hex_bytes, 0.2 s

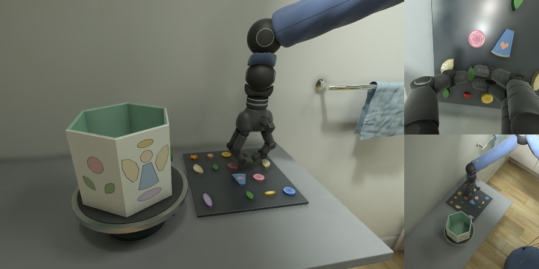R 159 378 638, 0 100 0, -96 0 -28, 7, tips 0 -17 159, 15 12 161, -15 12 161. Camera 408, 1 42 91, 100 -2 0

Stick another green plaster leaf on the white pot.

88B8AB6E274D7DF6E5FFF800800800800800800800800800
